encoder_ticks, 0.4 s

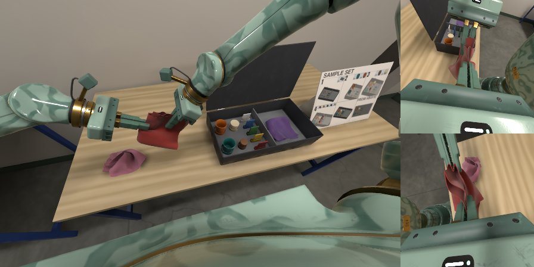R joints 132 18 -139 115 -18 15 -68, 407 13 276, 2 64 -77, 100 -3 1, 3. L joints 89 59 -93 119 -66 46 -65, 398 82 301, -2 -84 -53, -100 2 0, 3. Torso joints 381. Base. Head -14 55. Camera 122 -17 606, 56 -14 -82, -24 -97 0
3545,2254,465,3359,1848,2222,1276,3,3065,2718,995,3406,1301,2571,1312,3,381,0,0,2048,1890,2674

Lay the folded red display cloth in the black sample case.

3642,2114,409,3328,1850,2302,1338,0,2876,2734,1091,3373,1475,2518,1081,2,381,0,0,2048,1890,2674
